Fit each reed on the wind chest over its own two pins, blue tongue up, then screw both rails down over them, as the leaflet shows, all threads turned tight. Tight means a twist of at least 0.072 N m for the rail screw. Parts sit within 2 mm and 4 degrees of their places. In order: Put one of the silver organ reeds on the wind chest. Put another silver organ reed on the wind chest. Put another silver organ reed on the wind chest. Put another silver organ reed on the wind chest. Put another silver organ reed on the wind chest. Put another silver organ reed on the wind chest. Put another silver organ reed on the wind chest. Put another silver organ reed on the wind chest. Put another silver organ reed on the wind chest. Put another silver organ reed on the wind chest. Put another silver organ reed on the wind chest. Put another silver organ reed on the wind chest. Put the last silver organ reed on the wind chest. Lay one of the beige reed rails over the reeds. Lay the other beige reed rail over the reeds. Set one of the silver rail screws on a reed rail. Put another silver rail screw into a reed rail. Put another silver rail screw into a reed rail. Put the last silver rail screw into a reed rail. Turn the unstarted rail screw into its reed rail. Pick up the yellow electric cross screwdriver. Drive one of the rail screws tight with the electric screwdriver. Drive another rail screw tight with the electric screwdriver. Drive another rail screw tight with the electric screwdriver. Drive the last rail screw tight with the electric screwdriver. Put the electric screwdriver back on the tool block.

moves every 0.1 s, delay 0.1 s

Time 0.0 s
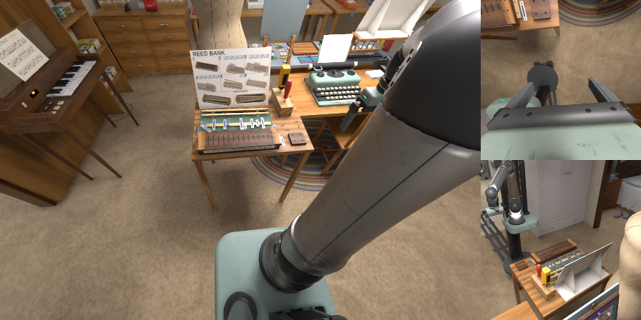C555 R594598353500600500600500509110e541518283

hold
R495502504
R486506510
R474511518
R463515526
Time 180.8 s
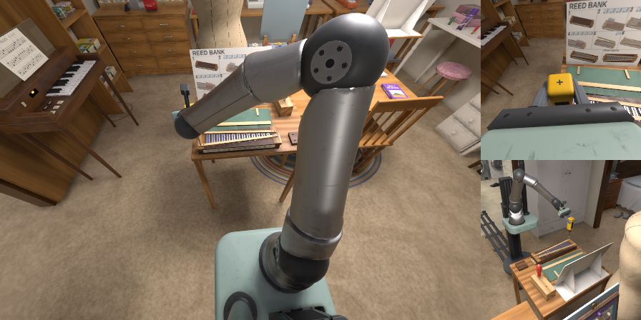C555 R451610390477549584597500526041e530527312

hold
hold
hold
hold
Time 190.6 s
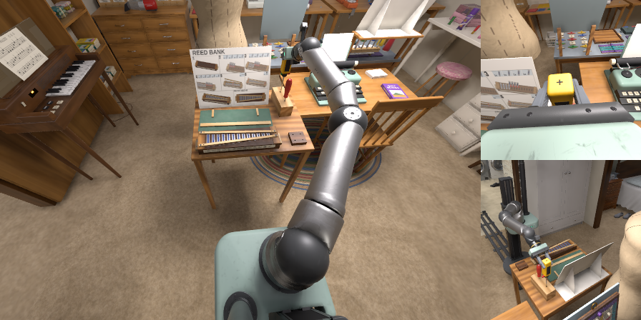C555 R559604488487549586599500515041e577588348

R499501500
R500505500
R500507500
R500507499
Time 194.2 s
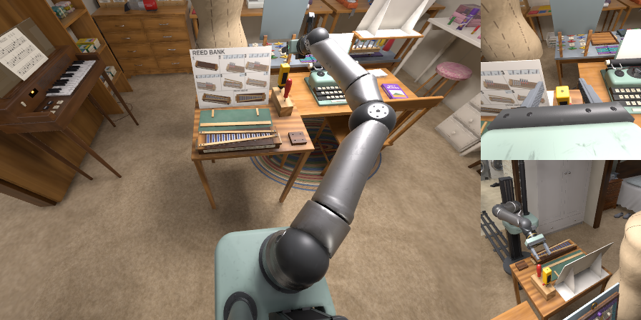C555 R560594478488549586599499515069e585578340

hold
hold
hold
hold
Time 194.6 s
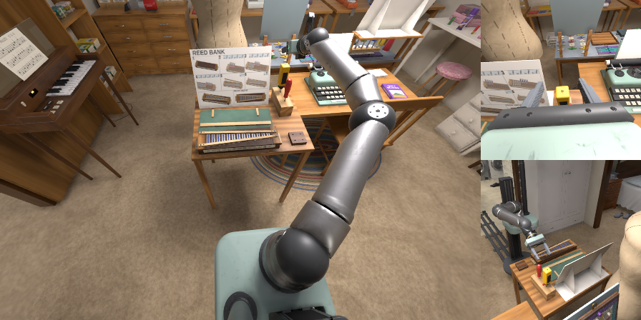C555 R560594478487549586599500515069e585578340

done
